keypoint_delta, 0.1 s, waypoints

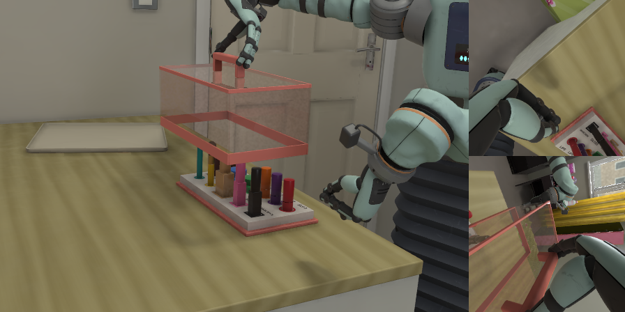R -5 103 999, -45 86 -24, 47 0 -88, 81, tips 13 -16 100, 19 94 102, 4 93 104. L 150 279 787, -53 25 81, -16 -97 19, 0, tips 10 -33 104, 18 -38 104, 3 -42 105. Base. Camera 1195, 1 27 96, 100 -4 0

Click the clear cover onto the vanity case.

R516493523501500505496501503t497505501i498490503m500494501 L501499500500502499500502499t501498499i501498500m500501499 B500501500
